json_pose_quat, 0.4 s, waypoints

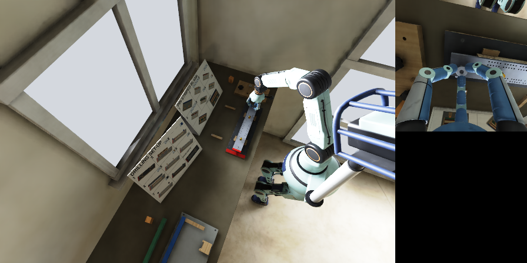R 374 -249 70, -1 0 -100, 34 94 0, 18, tips 0 -17 146, 16 8 146, -13 9 146. Base. Camera 343 646 1238, 23 -42 -88, -90 -43 -3
{"arm": {"position": [0.374, -0.249, 0.070], "rotation": [0.006, -0.171, -0.985, -0.001], "gripper": 0.018, "thumb": [0.000, -0.017, 0.146], "index": [0.016, 0.008, 0.146], "middle": [-0.013, 0.009, 0.146]}, "base": [0.000, 0.000, 0.000]}

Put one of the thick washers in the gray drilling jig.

{"arm": {"position": [0.374, -0.250, 0.065], "gripper": 0.003, "thumb": [0.000, -0.010, 0.143], "index": [0.004, 0.003, 0.140], "middle": [-0.004, 0.005, 0.141]}}
